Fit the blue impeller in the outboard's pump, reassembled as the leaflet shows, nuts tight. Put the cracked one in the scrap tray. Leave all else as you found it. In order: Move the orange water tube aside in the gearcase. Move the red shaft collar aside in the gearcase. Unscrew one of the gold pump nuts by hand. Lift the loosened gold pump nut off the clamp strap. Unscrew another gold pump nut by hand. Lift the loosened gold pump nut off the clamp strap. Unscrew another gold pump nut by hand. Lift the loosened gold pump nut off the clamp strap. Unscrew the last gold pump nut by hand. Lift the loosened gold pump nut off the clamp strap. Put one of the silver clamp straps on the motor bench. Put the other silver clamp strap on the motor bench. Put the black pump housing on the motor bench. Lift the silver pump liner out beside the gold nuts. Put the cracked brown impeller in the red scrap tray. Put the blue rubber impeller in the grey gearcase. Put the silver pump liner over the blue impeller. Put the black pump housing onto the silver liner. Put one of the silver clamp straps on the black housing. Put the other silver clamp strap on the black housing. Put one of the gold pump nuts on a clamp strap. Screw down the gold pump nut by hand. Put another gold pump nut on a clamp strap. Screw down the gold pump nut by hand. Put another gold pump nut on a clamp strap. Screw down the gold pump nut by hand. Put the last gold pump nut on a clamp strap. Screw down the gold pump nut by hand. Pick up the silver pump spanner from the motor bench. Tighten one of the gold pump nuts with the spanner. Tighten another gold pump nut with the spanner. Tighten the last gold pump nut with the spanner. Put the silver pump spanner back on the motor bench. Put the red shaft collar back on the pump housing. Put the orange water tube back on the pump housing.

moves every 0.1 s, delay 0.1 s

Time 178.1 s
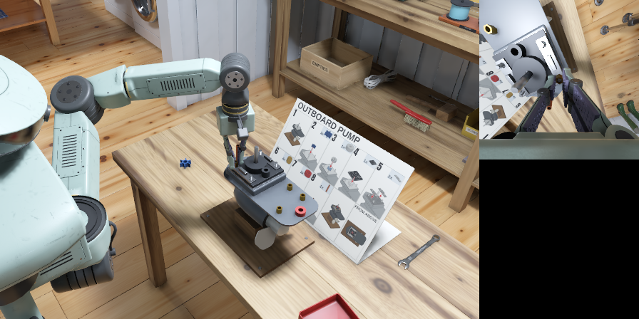C539 R499687481500600500406500466012e410641474

R500499500500442500500e501499500
R500499500500442500500e501499500
R500499500500441500500e501502501
R500499500500441500500e501500500
R500499500500447500510e500496498
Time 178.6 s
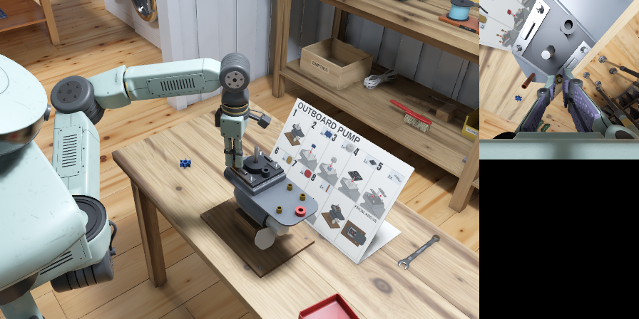C539 R498687481500600500487500401012e410641474

R500499500500469500507
R500500500500497500500
R500501500500526500500
R500500500500548500500
R501500500500557500500
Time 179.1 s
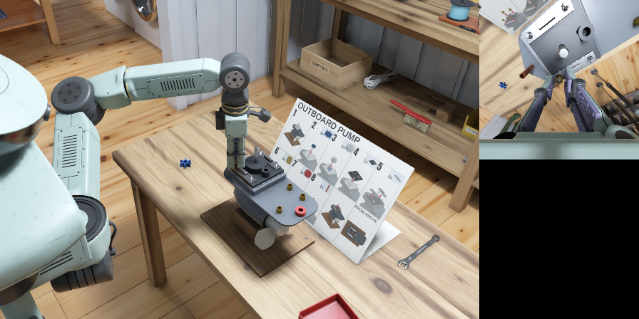C539 R498687481500600500498500400019e410642475

R500501500500558500500
R500501500500558500500e503510504
R500500500500558500500e502505502
R501499500501557500500e501497499
R500500500500557500500e500499500
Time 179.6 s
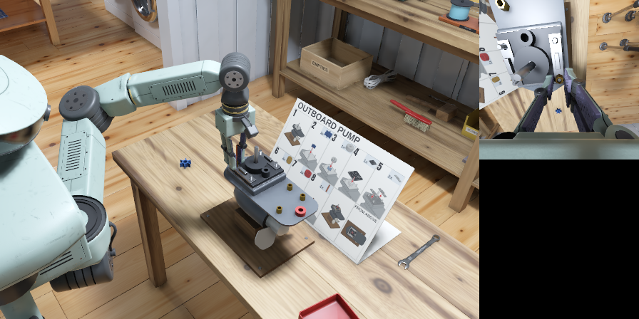C539 R499687481500600500410500457019e411650478

R499500500500558500500e500500500
R500500500500558500500e500500500
R500500500500557500500e501500500
R500500500500559500500e500500500
R500500500500558500500
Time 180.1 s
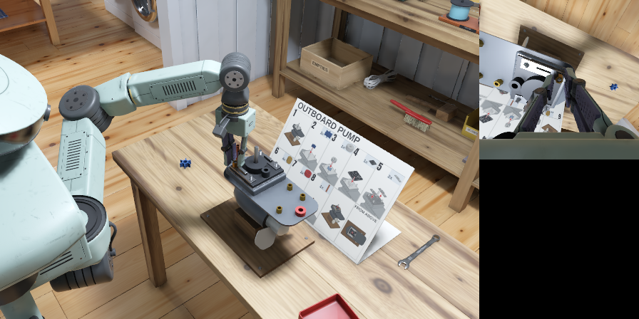C539 R499687481500600500420500560019e411650478

R500500500500554500490
R500501500500531500500
R500501500501502500500
R500500500501474500500e497488496
R500500500500453500500
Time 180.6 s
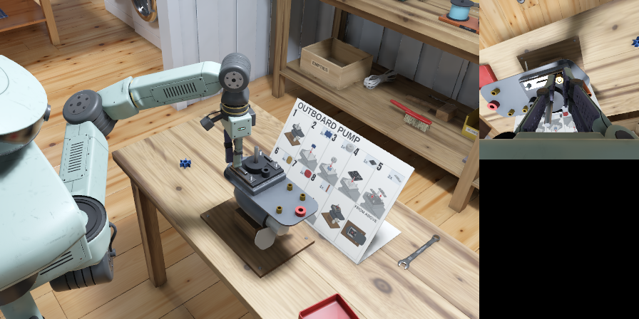C539 R499687481500600500460500592013e412653479

R500500500500443500495
R500500500500442500500
R500500501500442500500e496478490
R500500500499443500500e497482492
R500500500500442500504e499493497
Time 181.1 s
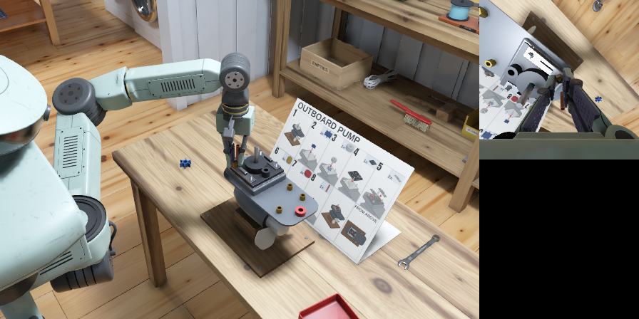C539 R499687481500600500400500510012e410643475

R500500500500442500500e500496498
R500500500500443500500e500499499
R500500500500442500500e501502501
R500500500500442500500e500501501
R500500500500442500500e500500500
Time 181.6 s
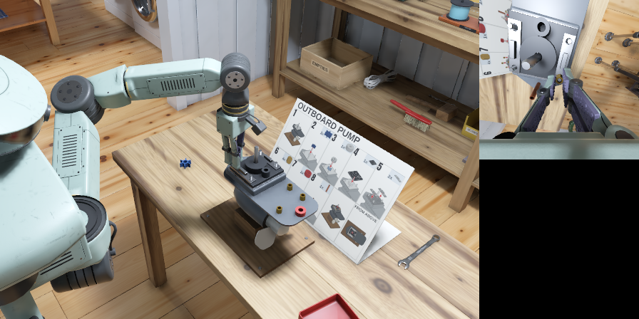C539 R498687481500600500446500416012e410641474

R500500500500443500500e500498499
R500500500500447500500e500504502
R500500500500466499500
Re500505502
R501500500500498500500
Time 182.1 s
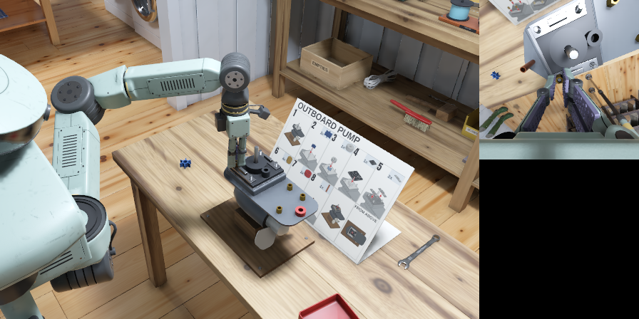C539 R498687481500600500527500404012e410642474

hold
hold
R500500500500503500510
R500500500500510500507
R501500500500529500500
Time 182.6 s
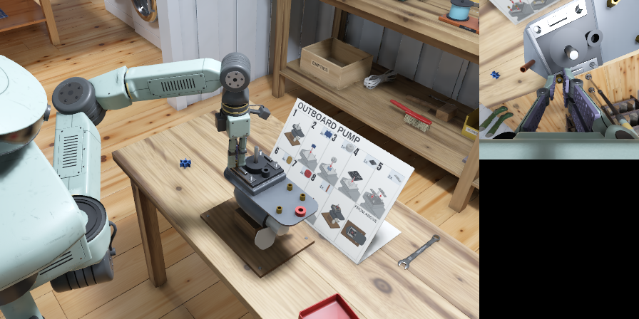C539 R498687481500600500524500403015e410643475

R500500500500548500500
R500500500500557500500
R500500500500558500500e502510504
R501501500500557500500e501503501
R500500500500557500500e500498499
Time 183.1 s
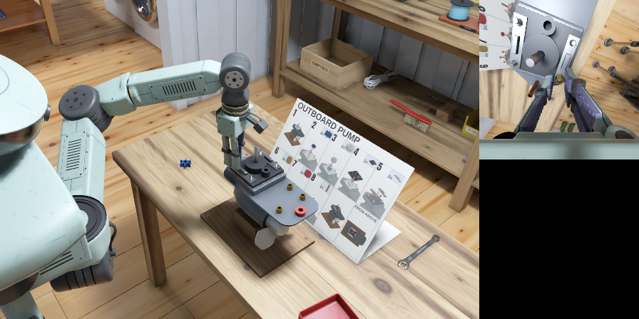C539 R499687481500600500437500422019e411649478

R500500500500558500500e500499500
R500500500500558500500e501502501
R500500500500557500500e500500500
R500500500500559500500e500500500
R500500500500558500500e500497499
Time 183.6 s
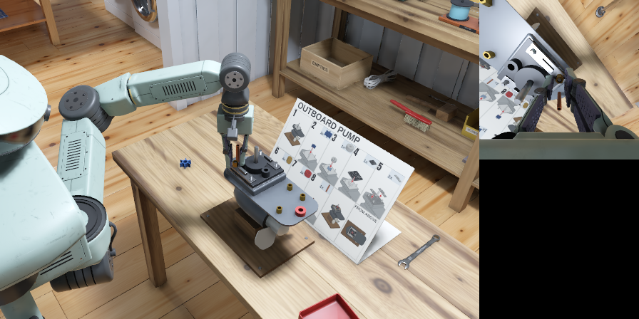C539 R499687481500600500402500521019e411649478

R500500499500557500500
R500500500500558500500e501502501
R500501500500554500489e500500500
R499500500500532500500
R500500500500502500500
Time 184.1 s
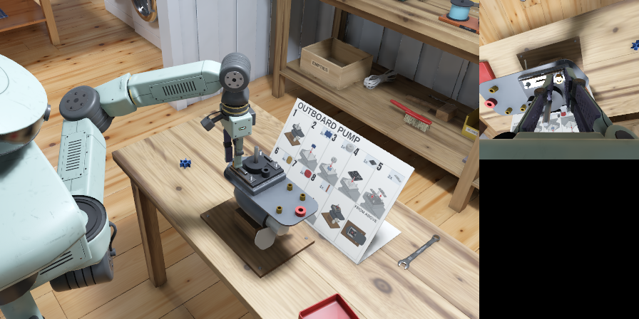C539 R499687481500600500466500594017e412650478

R500500500500473500500
R500500501500452500500
R500500501500443501500e496478491
R500500501500441501495
R500500500500442500504e497485493
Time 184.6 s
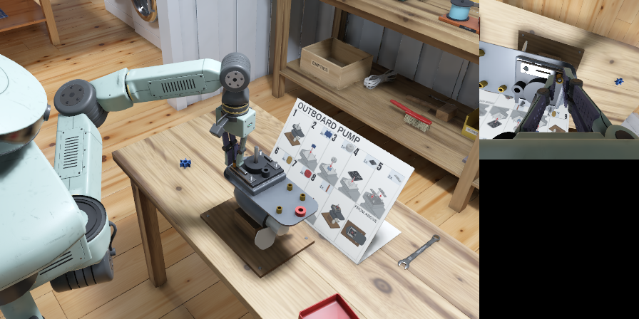C539 R499687481500600500420500560012e410645476

R500500500500442500500e498494497
R500500500500442500500e501502501
R500500500500443500500e500500500
R500500500500441500500e501502501
R500500500500441500500
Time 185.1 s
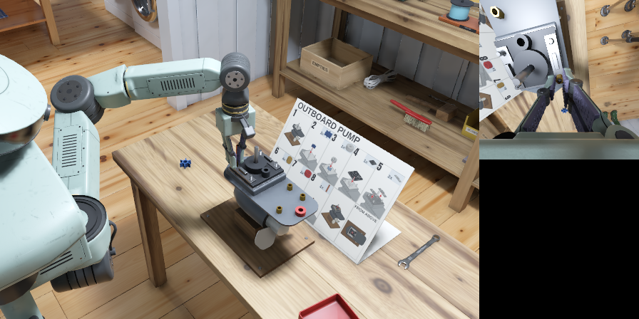C539 R499687481500600500415500447012e410641474

R500500500500443500500e500500500
R500500500500442500500e501502501
R500500500500442500500e500503501
R500500500500446500510
R500500500500469500507
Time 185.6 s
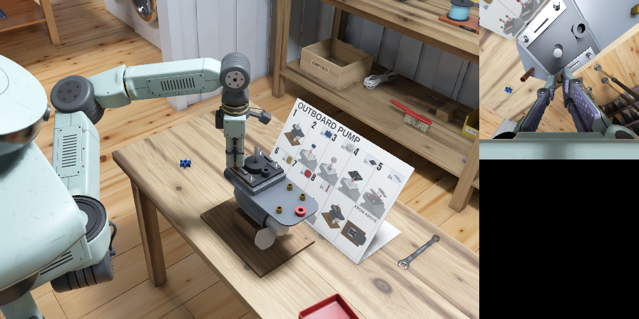C539 R498686481500600500497500400012e410641474

R500500500500497500500
R500500500500526500500
R500500500500547500500
R501500500500556500500
R500500500500558500500
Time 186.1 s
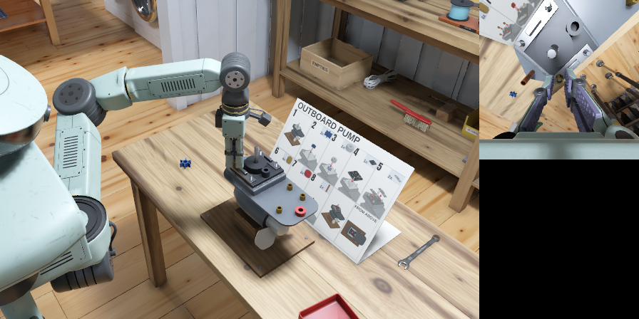C539 R498686481500600500487500401019e410643475

R500500500500559500500
R500501500500558500500e502505502
R500501500500557500500e500499500
R500500500500558500500e499496499
R501500500500558500500
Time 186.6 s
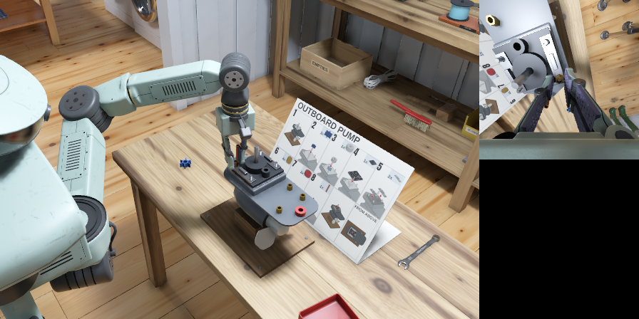C539 R498687481500600500406500467019e411650478

R500500500500557500500e500498499
R500500499500558500500
R499500499500559500500e499497499
R500500500500559500500e500499500
R499500500501554500500
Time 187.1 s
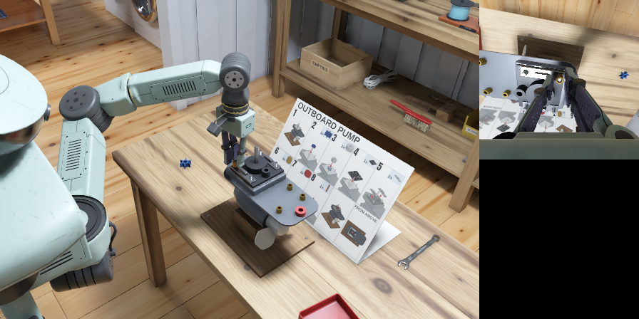C539 R499687481500600500435500576019e412650478

R500500500500534500500
hold
hold
hold
R500500500500497500489
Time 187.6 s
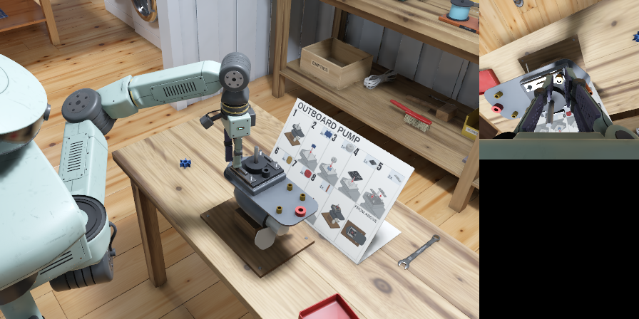C539 R498686481500600500471500596019e412652479

R500501500500491500500
R500500500500472500500
R500500500500453500500
R500499501501443500500e495478491
R500499501500441500500
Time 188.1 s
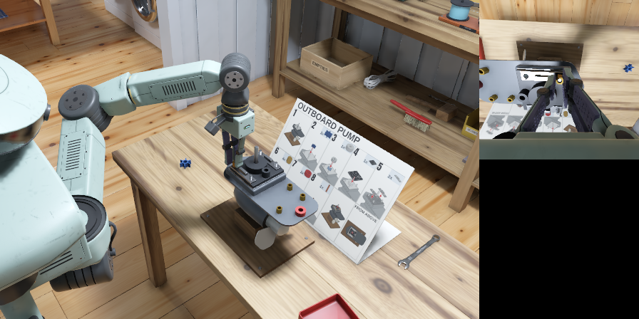C539 R499687481500600500428500569012e411649478

R500499501500440500495
R500499501500441500504e499489495
R500499501500442501500e500493497
R500499500500442500500e499498499
R500499500500442500500e499498499
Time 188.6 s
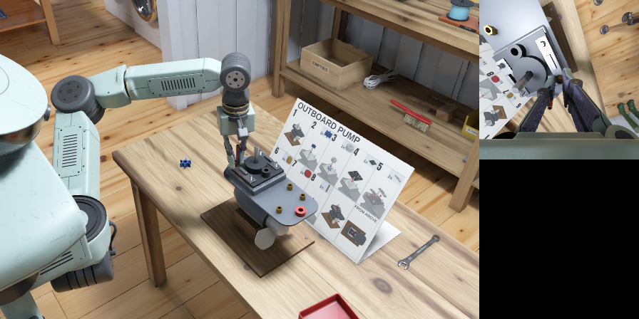C539 R499687481500600500406500467012e410641474

R499499500500442500500e500502501
R499499500500442500500e500498499
R500499500500442500500e500500500
R500499500500442500500e501501501
R500499500500446500510e501502501
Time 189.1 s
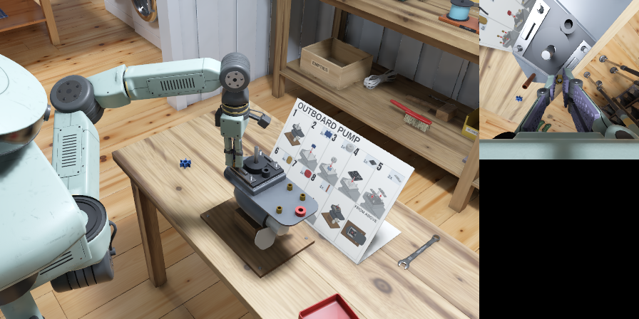C539 R498687482500600500486500401012e410641474

R500499500500469500507
R500500500500497500500
R500500500500526500500
R500500500500548500500
R500501500500556500500
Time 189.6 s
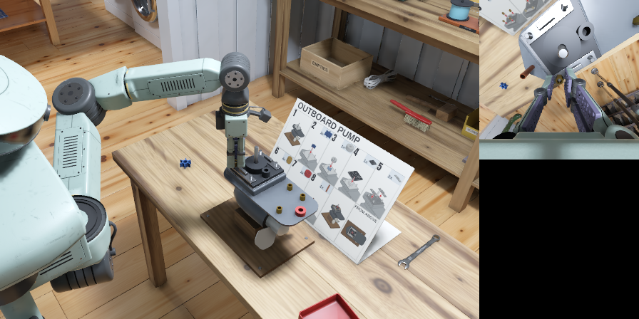C539 R498686481500600500498500400019e410643475

R500501500500559500500
R501500499500559500500e503506503
R501500500500558500500e502501501
R500500500500557500500e501497499
R500500500500558500500e501501500
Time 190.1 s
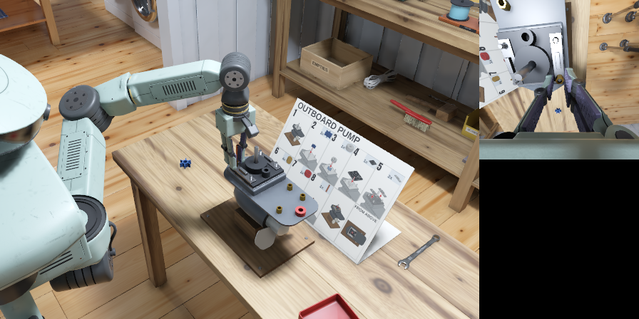C539 R499686481500600500410500457019e412650478

R499500500501558500500e500498499
R500500500500558500500e500500500
R500500500500557500500e500497499
R500500500500557500500e500500500
R500500500500559500500
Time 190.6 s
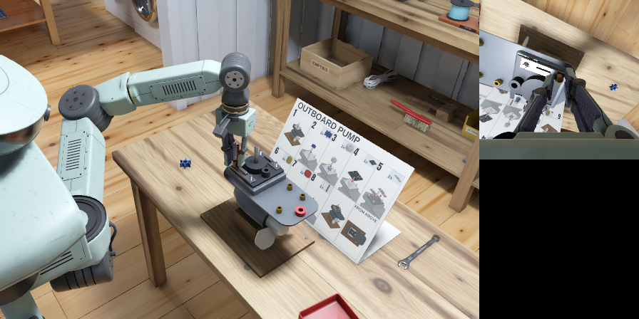C539 R499687481500600500419500559019e411649478

R500500499500555500489
R500501500500532500500
R500500500500503500500
R500500500500473500500
R500500500500452500500
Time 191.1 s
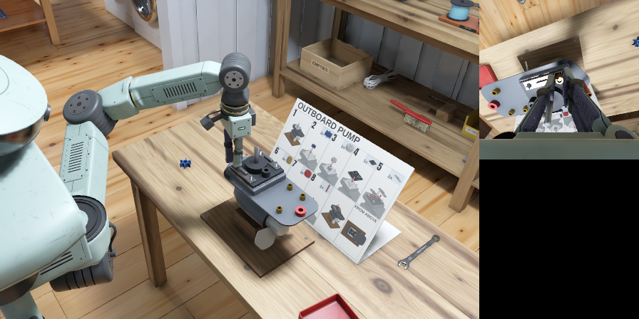C539 R499687481500600500460500592012e413653479

R500500500500443501495e495479492
R500500500500443501500
R500500500500443500500
R500500500500441500504
R500500500500442500500e498491496
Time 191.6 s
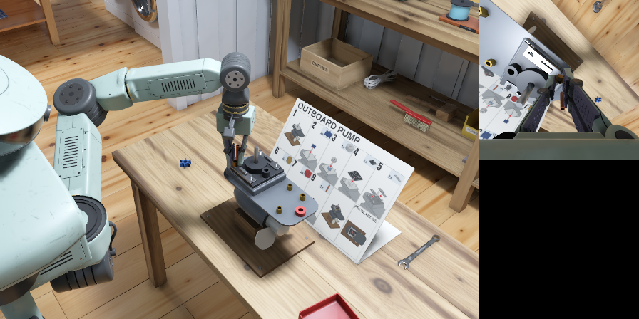C539 R499687481500600500402500520012e410644475

R500500500500442500500e499494497
R500500500500443500500e500500500
R500500500500442500500e500501501
R500500500500441500500e500501501
R500500500500442500500e500503501
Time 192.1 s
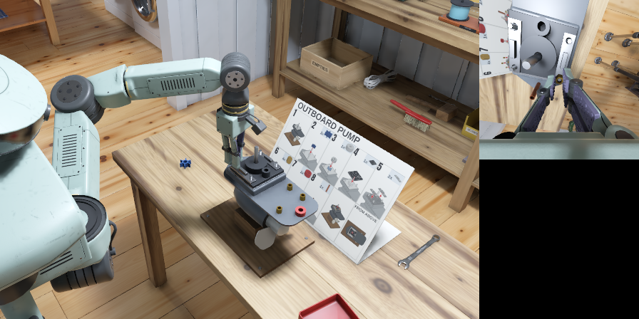C539 R498686481500600500446500416012e410641474

R500500500500442500500e500501500
R500500500500445500500e499498499
R500500500500467500500
R501500500500488500500
R501500500500498500500
